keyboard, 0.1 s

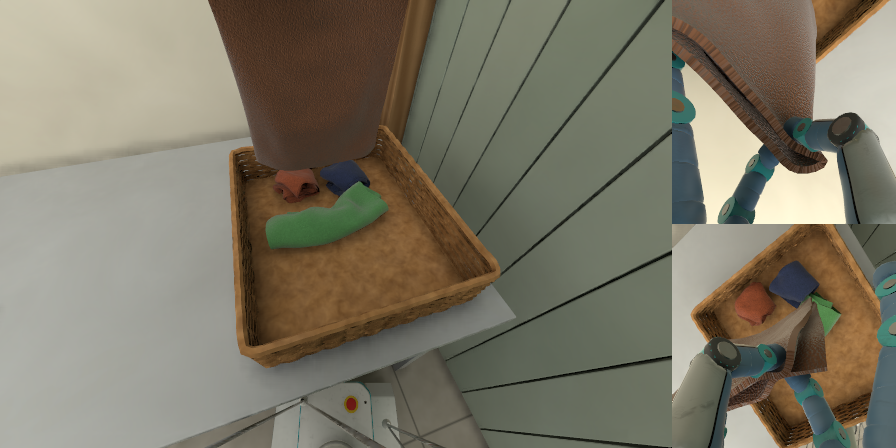R 66 22 412, -11 93 35, 42 37 -83, 1, tips 0 -7 119, 75 0 122, 0 7 120, -75 0 122. L -119 22 356, -13 92 36, 17 38 -91, 1, tips 0 9 121, 84 0 118, 0 -5 118, -85 0 118. Base. Head 0 52. Camera 457, 0 78 62, 100 0 0

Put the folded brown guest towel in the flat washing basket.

R> f11 x1 L> f11 x1
